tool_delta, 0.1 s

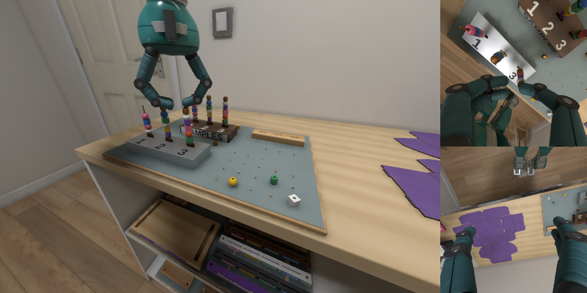R 292 -196 35, 0 100 0, -83 0 56, 126, tips 0 -75 146, 12 74 147, -12 74 147. L -80 70 282, -2 100 -1, 96 3 29, 15, tips 0 16 130, 12 -15 130, -12 -15 131. Base. Head 34 29. Camera 191, 0 48 88, 100 0 0

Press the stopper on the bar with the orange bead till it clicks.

R500500500i500500500m500500500 L500500499501500500507t500507507i500500500m500500500 B500500500
